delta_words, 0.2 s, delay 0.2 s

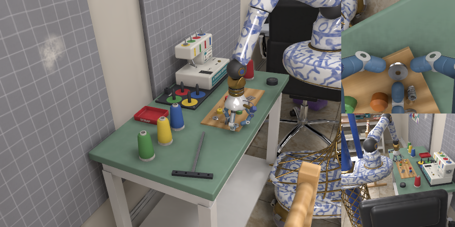R 197 721 1111, -1 100 0, -100 -1 -7, 36, tips 0 -26 132, 23 13 132, -22 12 133. Base. Camera 1470, -5 50 87, 100 10 0

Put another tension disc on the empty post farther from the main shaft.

R down 3 tipaway 0 close 8t500505500i496498500m504498500 B500500500
